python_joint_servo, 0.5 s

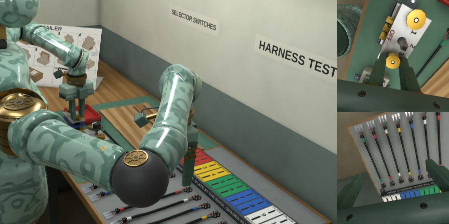R joints 102 72 -80 124 144 -126 98, 381 -321 234, 0 0 -100, 0 100 0, 110. L joints 109 68 -111 136 114 -95 22, 339 271 119, 0 0 -100, 96 27 0, 23. Torso joints 335. Base. Camera -77 -1044 764, 47 78 -41, 87 -49 6
right.servo_j([1.778, 1.254, -1.393, 2.159, 2.521, -2.207, 1.710])
right.gripper.move(0.110)
left.servo_j([1.895, 1.193, -1.943, 2.378, 1.990, -1.660, 0.378])
left.gripper.move(0.023)
torso.move(0.335)
base.move(0.000, 0.000, 0.000)

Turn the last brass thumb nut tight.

right.servo_j([1.783, 1.255, -1.393, 2.159, 2.526, -2.211, 1.712])
left.servo_j([1.828, 1.200, -1.864, 2.379, 2.001, -1.695, -0.803])
left.gripper.move(0.017)
torso.move(0.334)
